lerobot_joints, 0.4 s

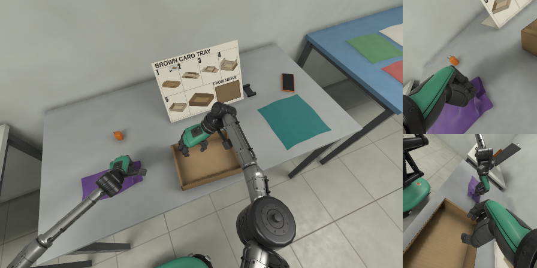R joints 68 51 -61 50 112 -87 -92, 535 -376 942, 0 4 -100, 9 100 4, 44, tips 15 17 124, 21 76 125, 4 76 125, -13 76 122, -27 79 109. L joints 65 -4 -84 51 26 -56 68, 600 -105 839, 6 -3 -100, -100 6 -7, 0, tips 14 -39 123, 21 -49 125, 3 -48 125, -13 -47 122, -28 -49 109. Torso joints 315. Base. Camera 220 -313 1601, 49 -15 -86, -35 -94 -4
{"right_j1.pos": 67.9, "right_j2.pos": 51.4, "right_j3.pos": -61.1, "right_j4.pos": 50.2, "right_j5.pos": 111.8, "right_j6.pos": -86.8, "right_j7.pos": -91.8, "right_grip.pos": 46, "right_thumb_x.pos": 15.1, "right_thumb_y.pos": 17.4, "right_thumb_z.pos": 124.1, "right_index_x.pos": 21.0, "right_index_y.pos": 76.5, "right_index_z.pos": 125.1, "right_middle_x.pos": 4.0, "right_middle_y.pos": 75.9, "right_middle_z.pos": 125.0, "right_ring_x.pos": -12.6, "right_ring_y.pos": 76.4, "right_ring_z.pos": 121.6, "right_little_x.pos": -27.4, "right_little_y.pos": 78.8, "right_little_z.pos": 109.3, "left_j1.pos": 65.3, "left_j2.pos": -4.1, "left_j3.pos": -83.7, "left_j4.pos": 50.6, "left_j5.pos": 25.6, "left_j6.pos": -56.3, "left_j7.pos": 67.8, "left_grip.pos": 0, "left_thumb_x.pos": 13.6, "left_thumb_y.pos": -39.4, "left_thumb_z.pos": 122.9, "left_index_x.pos": 21.3, "left_index_y.pos": -49.0, "left_index_z.pos": 125.1, "left_middle_x.pos": 3.5, "left_middle_y.pos": -47.7, "left_middle_z.pos": 125.4, "left_ring_x.pos": -12.5, "left_ring_y.pos": -47.3, "left_ring_z.pos": 121.9, "left_little_x.pos": -28.0, "left_little_y.pos": -48.7, "left_little_z.pos": 108.7, "t1.pos": 315.0, "forward.pos": 0.0, "left.pos": 0.0, "turn_left.pos": 0.0}

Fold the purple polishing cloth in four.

{"right_j1.pos": 67.9, "right_j2.pos": 51.4, "right_j3.pos": -61.1, "right_j4.pos": 50.2, "right_j5.pos": 111.8, "right_j6.pos": -86.8, "right_j7.pos": -91.8, "right_grip.pos": 45, "right_thumb_x.pos": 15.2, "right_thumb_y.pos": 17.4, "right_thumb_z.pos": 124.1, "right_index_x.pos": 20.9, "right_index_y.pos": 75.8, "right_index_z.pos": 125.1, "right_middle_x.pos": 4.0, "right_middle_y.pos": 76.0, "right_middle_z.pos": 125.0, "right_ring_x.pos": -12.5, "right_ring_y.pos": 76.5, "right_ring_z.pos": 121.6, "right_little_x.pos": -27.3, "right_little_y.pos": 79.3, "right_little_z.pos": 109.3, "left_j1.pos": 64.7, "left_j2.pos": -7.7, "left_j3.pos": -84.5, "left_j4.pos": 44.5, "left_j5.pos": 24.4, "left_j6.pos": -54.4, "left_j7.pos": 67.5, "left_grip.pos": 0, "left_thumb_x.pos": 20.8, "left_thumb_y.pos": -77.3, "left_thumb_z.pos": 100.0, "left_index_x.pos": 18.1, "left_index_y.pos": -24.2, "left_index_z.pos": 110.9, "left_middle_x.pos": 5.5, "left_middle_y.pos": -34.8, "left_middle_z.pos": 117.9, "left_ring_x.pos": -12.5, "left_ring_y.pos": -47.7, "left_ring_z.pos": 121.8, "left_little_x.pos": -27.9, "left_little_y.pos": -48.7, "left_little_z.pos": 108.7, "t1.pos": 315.0, "forward.pos": 0.0, "left.pos": 0.1, "turn_left.pos": 0.0}
